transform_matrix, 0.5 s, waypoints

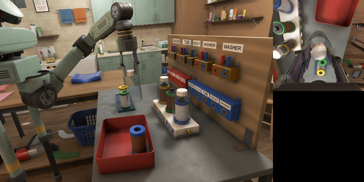R 652 -16 262, 4 0 -100, -99 -11 -4, 42. Base. Camera 597 -746 435, 9 93 -35, 99 -13 -9
matrix: 0.115 -0.993 0.042 0.652 -0.993 -0.115 -0.001 -0.016 0.006 -0.041 -0.999 0.262; gripper: 0.042
base: 0.000 0.000 0.000

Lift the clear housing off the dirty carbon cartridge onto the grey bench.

matrix: 0.092 -0.996 -0.001 0.622 -0.996 -0.092 -0.003 -0.012 0.003 0.001 -1.000 0.158; gripper: 0.033
